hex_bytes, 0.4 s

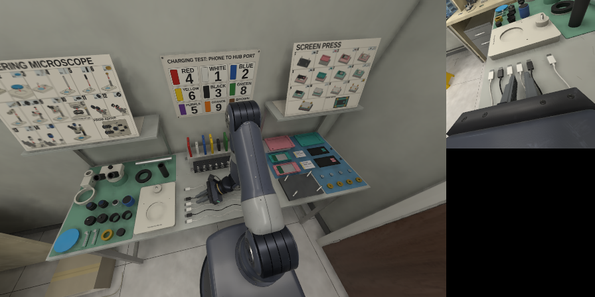R -123 727 311, -84 51 -19, -22 -1 97, 18. Base. Head -12 48. Camera 762, 0 74 67, 100 0 0

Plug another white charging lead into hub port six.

7F07EC8C481C91C807D62800800800800800
